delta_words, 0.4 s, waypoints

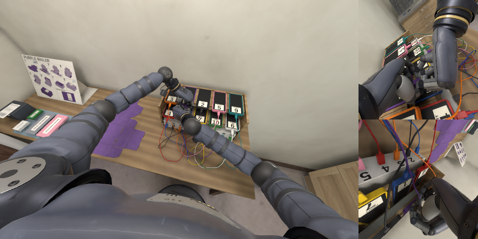R 33 522 447, 34 26 90, -88 42 21, 0, tips 17 40 105, 20 49 106, 6 45 62, -10 43 56, -22 42 51. L 37 528 447, 2 100 -7, -98 4 19, 1, tips 16 -35 107, 19 -57 109, 6 -45 63, -10 -43 56, -22 -42 51. Base. Head 14 55. Camera 691, 0 82 58, 100 0 0

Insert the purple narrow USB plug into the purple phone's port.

R right 6 down 1 away 13 tipaway 0t504520488i504482487m500500500r501501500l500500500 L down 1 away 3 tipaway 0 close 1t504479486i505521483m500500500r500500500l501500500 E501500
